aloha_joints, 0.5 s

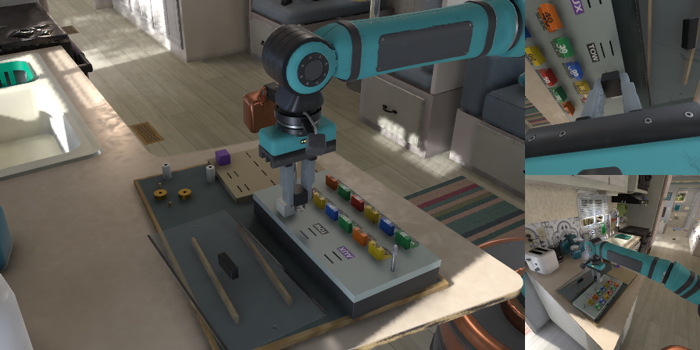R joints 22 15 74 0 91 87, 759 -284 116, 0 0 -100, 94 -33 0, 23. Camera 1342 208 608, -61 -60 -51, -69 73 -3
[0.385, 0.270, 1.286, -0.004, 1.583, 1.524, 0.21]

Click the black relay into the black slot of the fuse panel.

[0.342, 0.263, 1.343, 0.001, 1.534, 1.560, 0.00]
